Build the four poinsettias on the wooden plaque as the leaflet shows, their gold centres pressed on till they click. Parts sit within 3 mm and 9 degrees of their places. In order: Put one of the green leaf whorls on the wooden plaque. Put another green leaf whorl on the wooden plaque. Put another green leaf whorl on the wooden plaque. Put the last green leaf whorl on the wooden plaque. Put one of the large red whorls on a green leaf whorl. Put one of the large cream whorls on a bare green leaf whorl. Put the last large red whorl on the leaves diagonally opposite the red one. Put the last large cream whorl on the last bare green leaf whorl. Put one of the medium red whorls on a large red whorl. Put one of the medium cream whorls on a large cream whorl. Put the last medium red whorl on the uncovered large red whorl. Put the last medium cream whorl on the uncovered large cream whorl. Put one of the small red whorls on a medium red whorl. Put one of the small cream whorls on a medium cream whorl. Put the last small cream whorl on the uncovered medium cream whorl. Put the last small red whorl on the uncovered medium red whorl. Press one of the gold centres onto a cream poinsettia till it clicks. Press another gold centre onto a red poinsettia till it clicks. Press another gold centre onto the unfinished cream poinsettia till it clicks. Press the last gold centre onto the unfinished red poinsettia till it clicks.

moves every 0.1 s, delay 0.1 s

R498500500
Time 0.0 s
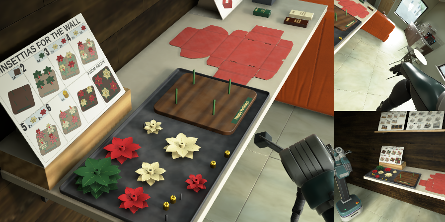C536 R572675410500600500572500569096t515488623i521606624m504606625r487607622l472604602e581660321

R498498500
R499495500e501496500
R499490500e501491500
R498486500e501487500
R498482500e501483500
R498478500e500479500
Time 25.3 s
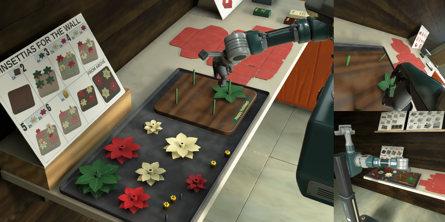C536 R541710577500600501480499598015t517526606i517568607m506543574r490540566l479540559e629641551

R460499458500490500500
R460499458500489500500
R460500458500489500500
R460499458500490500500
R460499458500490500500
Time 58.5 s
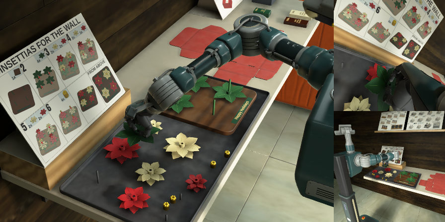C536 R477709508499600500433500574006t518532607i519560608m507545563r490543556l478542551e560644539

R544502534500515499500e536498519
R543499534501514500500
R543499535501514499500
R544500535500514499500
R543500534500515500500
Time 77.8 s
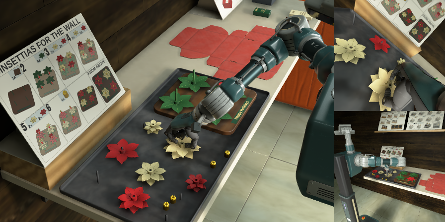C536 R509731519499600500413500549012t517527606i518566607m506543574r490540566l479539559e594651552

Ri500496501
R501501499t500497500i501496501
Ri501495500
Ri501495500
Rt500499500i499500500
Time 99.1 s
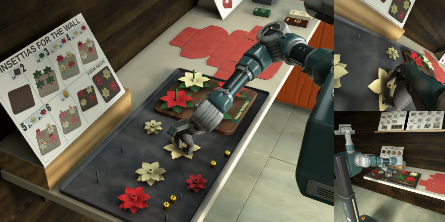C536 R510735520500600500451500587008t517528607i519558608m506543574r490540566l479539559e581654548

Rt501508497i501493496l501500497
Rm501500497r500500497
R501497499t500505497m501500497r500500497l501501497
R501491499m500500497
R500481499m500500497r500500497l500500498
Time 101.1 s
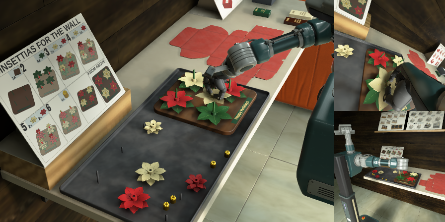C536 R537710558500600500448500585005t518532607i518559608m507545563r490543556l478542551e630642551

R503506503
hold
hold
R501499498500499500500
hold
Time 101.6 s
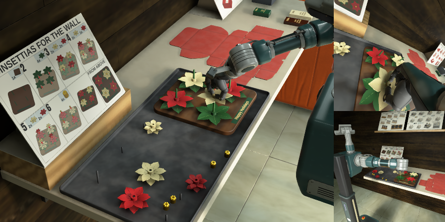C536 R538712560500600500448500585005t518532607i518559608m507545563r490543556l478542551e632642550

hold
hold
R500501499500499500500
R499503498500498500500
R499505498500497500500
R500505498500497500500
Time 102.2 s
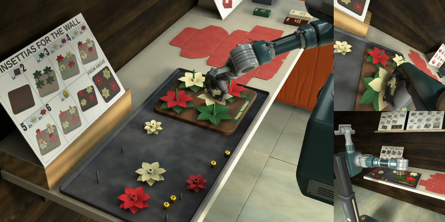C536 R538713559500600499446501584005t518532607i518559608m507545563r490543556l478542551e632642550

R501505499
R501505499
R500505499
hold
hold
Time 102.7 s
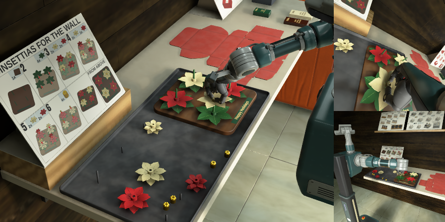C536 R538716559501600499444501583005t518532606i518559608m507545563r490543556l478542551e632643550

hold
R501506499t498502498
R501513499t498501498i502493495
R500523499501500500500t498500499i501493496
R500527498i501494497
R501521498t499500499i501495497e494502502
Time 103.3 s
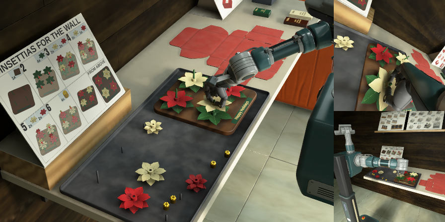C536 R538721560500600500444500583006t517531606i518559608m507545563r490543556l478542551e630644551

R501510498e496500501
Ri501496498m500500501r500500501l500500501e499497501
hold
Rm500500502r500500501l501499501
Rr500500501
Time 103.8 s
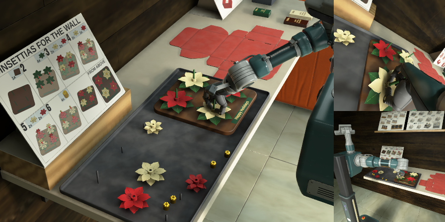C536 R538727560500600500444500583006t516530606i519559608m507545564r490542557l478542552e627644551

Ri500497499
R501501498500501500500i500499500m500500499l500501500
R501500498500502500500t500499500i500501500r500500499l499501500
Rt500498500
Rt500497500i500502500
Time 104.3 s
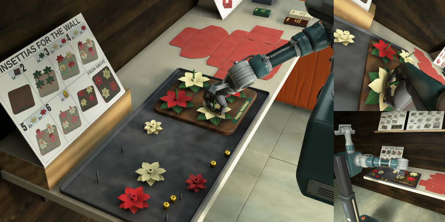C536 R538727559500600500445500584007t516530606i518559608m507545564r490542558l478542552e627644551

R500499499t500497500i500503500
R500497499t499495500i499507500m500500502r500500501l501499501
R500494499t500495501i499509500m500498504r500500502l500500501
R500490499t501497501i499506500m500499508r500498506l501498503
R501486499t501501500i499501500l501499503
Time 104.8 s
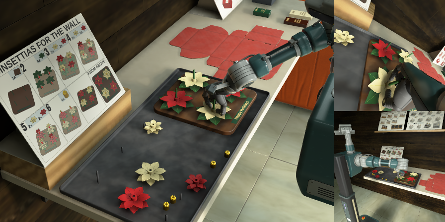C536 R538726560500600500445500584016t516524606i518567607m507544566r490542558l478541553e627644551

R501481498t501503500i500499500m500501505r500500504
R500473498r500500502l501499503
R497468495r500500502
R488473481r500500502l500499503
R477483464r500500502
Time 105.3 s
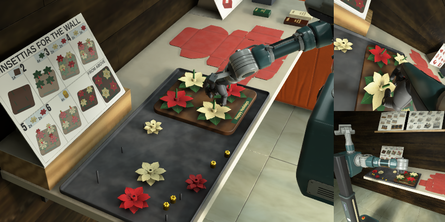C536 R538717559500600500445500584015t517526606i517568607m507544574r490541564l479539557e631642550

R470492455l500500501
R469497453e454498508
R470499453e449497505
R470499452500501500500
R470500453
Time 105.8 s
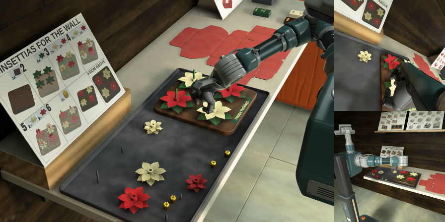C536 R526711541500600500445500584014t517527606i517568607m507544574r490540566l478539560e610641554

R470500453
R470499453e444502489
R471500453e446502486
R470500453e446504481
R471501453e448507477
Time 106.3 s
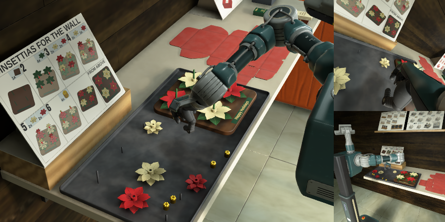C536 R510710517500600500446500584014t517527606i517568607m507544574r490540566l478539560e580643549

R470501453e449505473
R471502453
R470503453500501501500
R471505453
R471508454e461510462
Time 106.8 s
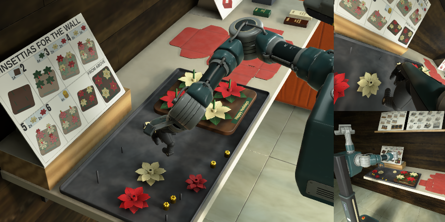C536 R493712491500600500447500585014t517527606i517568607m507544574r490540566l478539560e554646535

R471510455e464508460
R472515456e469512460
R475521459e473516459
R482524471
R490525483
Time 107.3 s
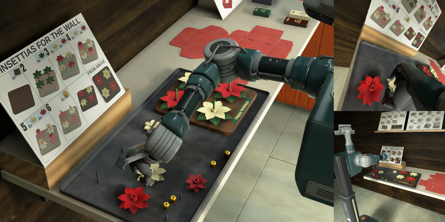C536 R478719468500600500447500585014t517527606i517568607m507544574r490540566l478539560e536652514

R496520493
R500515498
R501507500
hold
hold
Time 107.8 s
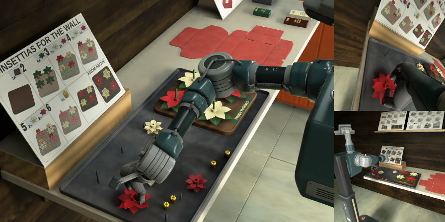C536 R475728464500600500447500585014t517527606i517568607m507544574r490540566l478539560e534658509

R501503499501501500500
R502506499
R502508499
R501508500
hold
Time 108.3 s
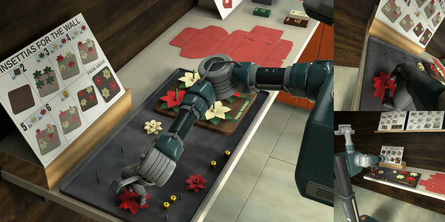C536 R475730464500600500448500585014t517527606i517568607m507544574r490540566l478539560e534660508

R501502499
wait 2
Ri500501501
Ri499501501
Ri499500501
Rt500504500i500496501
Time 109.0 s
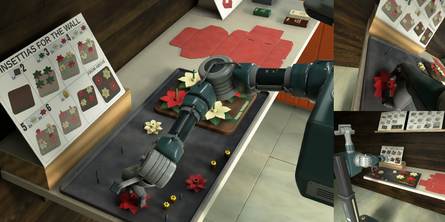C536 R475731464500600500448500585014t517527606i517567607m507544574r490540566l478539560e534660508

hold
Rt500504500i500495500
Ri500495500
Rt500502500i500495500
Rt500497500i500498500
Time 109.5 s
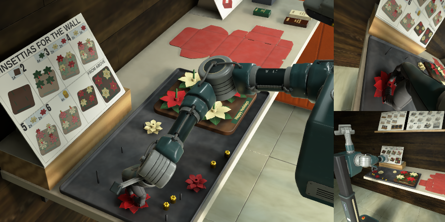C536 R475731464500600500448500585006t517531606i518561608m507544574r490540566l478539560e534660508

Rt500500499i500499499r500500499
Rt501504498i501497498m500500497r500500497l501501498
Rt501507498i501494497
Rm500500497r500500497l501500497
R501496499t500506498i501492497m500500497r500500497l501500498
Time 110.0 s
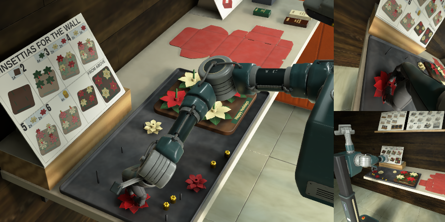C536 R475731464500600500448500585005t518532606i518560607m507544571r490541564l479540558e534660508

R501489499m500500497r500500497l500500498
R500479499m500500497r500500497l500500498e499486504
R500469499t501507497m500500497r500500497l500500498e498481504
R505465506500501500500e503480512
R512466517500502500500m500500497r500501497l500501498e510481522
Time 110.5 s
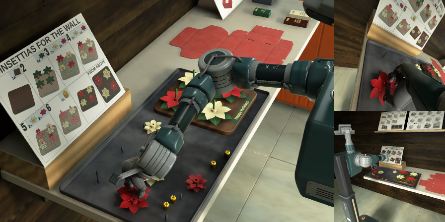C536 R476722464500600500448500585005t518532607i518559608m507544566r490540559l479540554e534656509

R521473532500504500500e519484533
R527480542500506500500e526486539
R531487548500506499500t500507496m500501498r500501499l500501499
R532491548500506499500
R532494548500506500500
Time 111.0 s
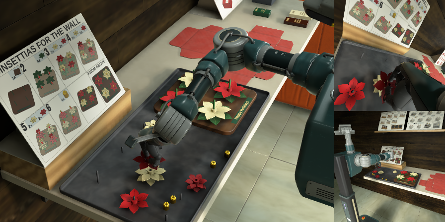C536 R488711484500600500455500589005t518532607i518560608m507545563r490542557l478541552e544648526

R532496549500506500500r499501499l500501499e542495534
R532498549500506499500e544491532
R532499549501506499500
R532500548501506500500
R532499549500506500500
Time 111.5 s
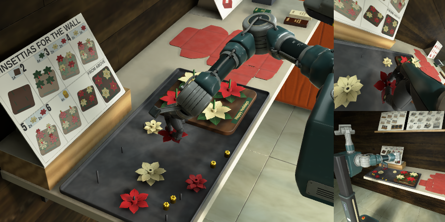C536 R504710510500600500465500594005t518532607i518560608m507545562r490543556l478542551e567645544

R532499549500506500500e553495519
R532499549501506499500e553492516
R532499548501506499500
R532500548500506500500
R532499549500506500500
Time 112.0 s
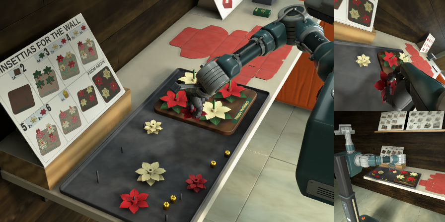C536 R521709536501600500475500597005t518532607i518560608m507545562r490543556l478542551e594643553

R533499549500506500500
R533500549501506500500
R532500548501506500500
R532499549501506500500
R532499549500506500500
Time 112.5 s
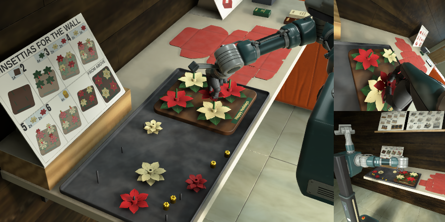C536 R537710562500600500485500599005t518532607i518560608m507545562r490543556l478542551e619643553

R532499549500506500500
R532499548500506500500
R528500542501505501500
R523502533501504501500
R515504521501503500500
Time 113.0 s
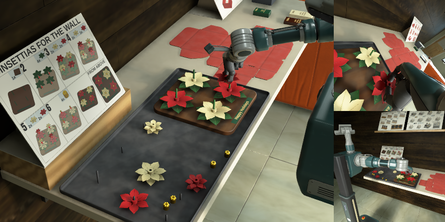C536 R552710585500600500495500600005t518532607i518560608m507545562r490543556l478542551e634642549

R508506510
R503506503
hold
hold
hold
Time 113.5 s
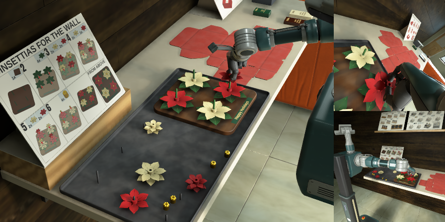C536 R556712591500600500497500600005t518532607i518560608m507545562r490543556l478542551e636643549

hold
R500501499
R499503499
R500505499
R500505498
R501505498
R500504499
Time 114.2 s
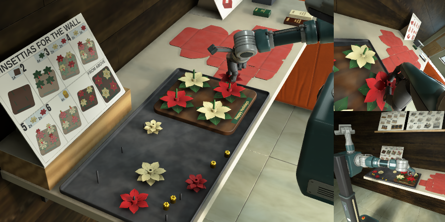C536 R556714591500600500497500600005t518532607i518560608m507545562r490543556l478542551e636643549

hold
hold
hold
R501504499
R501509498500501500500t500505497i501494497
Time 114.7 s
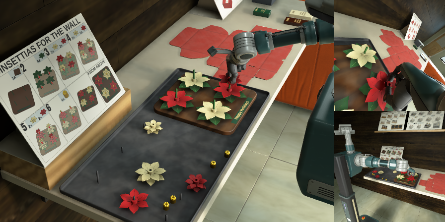C536 R556716591500600500497500600005t517532607i518560608m507545562r490543556l478542551e635643549

R501515498t500504497i501495497e495500502
R500518499t500503498i501495498e493500503
R500514499t499503498i501496498m500500501e495500502
R500507499t499502498r500500501l501499501
R501502499
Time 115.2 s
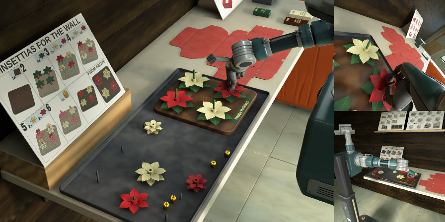C536 R556723591500600500498500600005t517533606i518560608m507545563r490543556l478542551e633643550

Rm500500501
Rm500499502r500500501l500500501
Ri500496499
Rt500501499i500497499m500500501
R501500499500502500500i500499500m500501499
R501500499500504500500t500499500i500501500r500500499l500500499
Rt500498500
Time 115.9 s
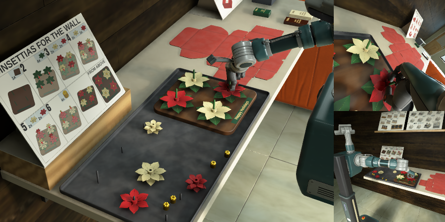C536 R556723591500600500499500600005t517533606i518560608m507545565r490542558l478541552e632644550

R500499498t500498500i500502500
R500498498t500497500i500503500
R500496498t499494501i499507500m500499501r500500501l501500501
R500493499t500496500i499507500m500499505r500500503l501498503
R500490499i499504500m500500506r500499503l500499503
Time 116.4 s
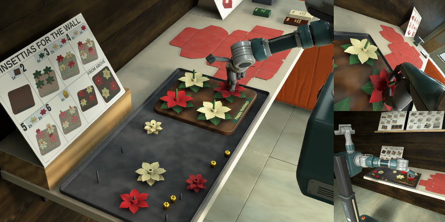C536 R556723591500600500501500600012t517528606i518564608m507545564r490542557l478541552e632644550

R501486498m500500506r500497504l501498503
R500482497i500499500m500499505r500499506l501498503
R496477493500499500500l501499503
R490475485500497500500m499500502
R481481471500495500500r500500502l500500502
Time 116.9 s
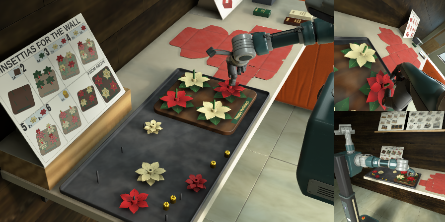C536 R555715590500600500501500600015t517526606i517568608m507543573r490540564l479538557e634643549

R473490459500493500500m500500501
R468497453500493500500l500500501
R467499452500493500500
R468499452500493500500e469498507
R468499452500493500500e465497506
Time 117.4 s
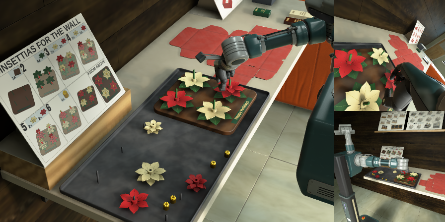C536 R542710571500600500490500599015t517526606i517567608m506543574r490540566l478538559e626643552

R468499452500493500500e463498505
R468500451499493500500e461501503
R468499452500493500500e458501501
R468499452500493500500e457502499
R468500452500493500500e455504496
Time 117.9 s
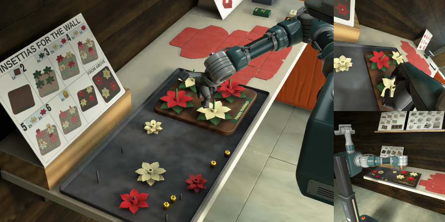C536 R525710547500600500478500597015t517526606i517567608m506543574r490540566l478538559e605642554

R468501452500493500500e453503493
R468502452500493500500e452502490
R468502452500493500500
R469503452500493500500
R469505452500493500500
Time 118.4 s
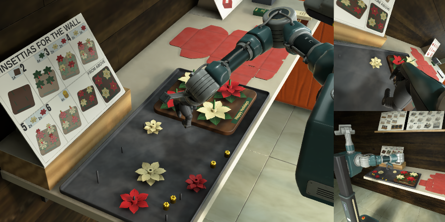C536 R508711522500600501465500594015t517526606i517567608m506543574r490540566l478538559e580644549

R469507452500492500500e455506477
R469510453500493500500e457508474
R470515454500493501500e461511473
R472521458499493501500e466513473
R480524470500494500500e477516479
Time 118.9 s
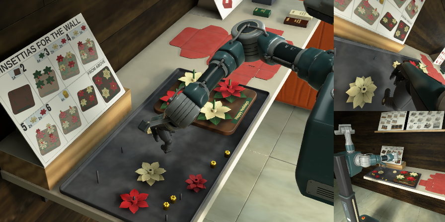C536 R492716498500600500454500589015t517526606i517567608m506543574r490540566l478538559e556649537

R489525482500495500500e487514486
R496521492e496512494
R499514497
R501507499
hold
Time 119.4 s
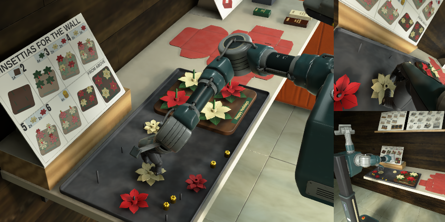C536 R486727489500600500448500585015t517526606i517567608m506543574r490540566l478538559e549655530

hold
hold
R501503499
R501507499
R501510499
R501508499
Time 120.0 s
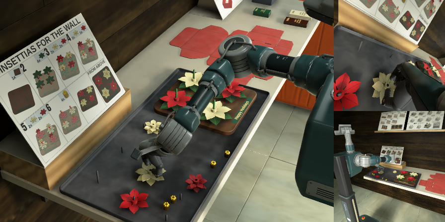C536 R486729490500600500448500585015t517526606i517567608m506543574r490540566l478538559e550656530

R501505499
hold
hold
Rt500500501
Ri500501501
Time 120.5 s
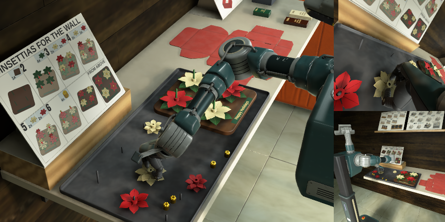C536 R486731490500600500448500585014t517526606i517567607m506543574r490540566l478538559e550658529

hold
Rt500505500i500496500
hold
Ri500496501
Rt500502500i500496501
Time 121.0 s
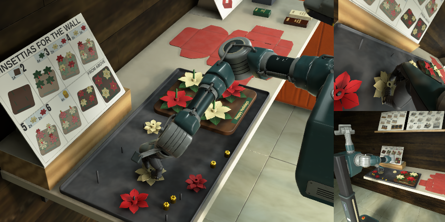C536 R486731490500600500448500585008t517530606i518563607m506543574r490540566l478538559e550658529

Rt500497500i500496501
Ri500495500
Rt500501499i500499499
Rt501505499i501497498m500500498r500500498l501501499
Rt501508498i501495497m500500497r500500497l501501497
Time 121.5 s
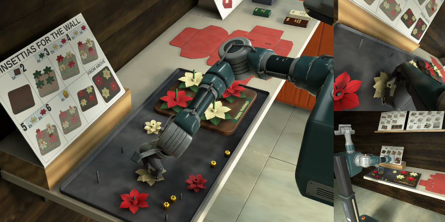C536 R486731490500600500448500585007t517530606i518559607m506543574r490540566l478539559e550658529

Rt501507498i501494497m500500497r500500497
R500497499t500507497i501492496m500500497r500500497l501500497
R500491499m500500497r500500497
R500481499m500500497r500500497l500500498
R500471498m500500497r500500497l500500498e500483504
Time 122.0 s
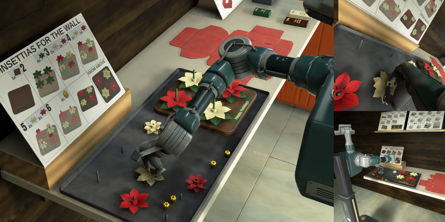C536 R486729490500600500448500585004t517532607i518559608m507544569r490540561l479539555e550657530

R503466504500501500500e504479508
R506465516500503500500m500500497r500501497l500501498e512479514
R511470531500504500500e523483521
R515477544500506500500e531485525
R517485552500507500500i501492496m500501498r500501499l500501499e537490526
